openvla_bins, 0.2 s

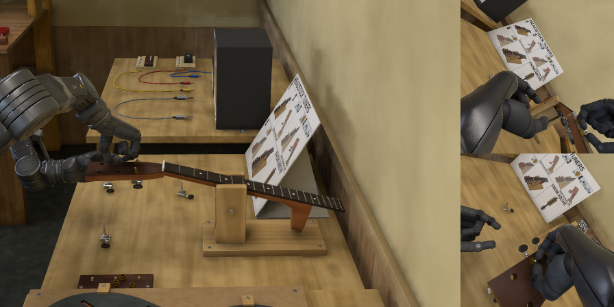R -251 26 1648, -2 92 39, 83 -20 51, 1, tips 14 34 106, 19 56 108, 7 45 64, -10 43 57, -22 41 52. L -286 29 1747, 79 12 -60, -60 30 -74, 14, tips 15 -26 124, 15 -67 125, 7 -44 75, -10 -40 66, -21 -39 60. Base. Camera 865, 2 -92 -39

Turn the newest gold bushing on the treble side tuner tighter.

128 128 127 128 173 146 0 128 128 128 128 128 128 128 128 128 128 128 128 128 128 128 128 128 128 128 128 128 38 128 128 128 128 128 128 128 128 128 128 128 128 128 128 128 128 128 128
